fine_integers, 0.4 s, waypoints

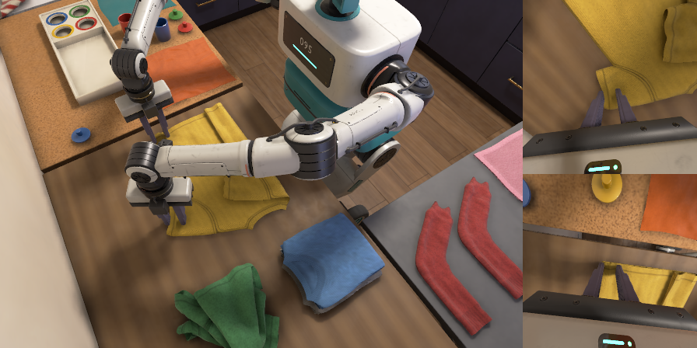R 534 -133 14, 0 0 -100, -100 -1 0, 28. L 602 129 15, 1 0 -100, -86 50 -1, 28. Base. Camera 594 540 808, -26 -44 -86, -86 52 -1
53395,-13341,1445,-22320,22094,30,2823,60200,12939,1478,-15652,27196,-103,2803,0,0,0

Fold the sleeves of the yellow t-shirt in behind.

53158,-13350,1162,-22328,22077,41,1644,59978,13080,1278,-15662,27209,-48,1622,-24,-1,0
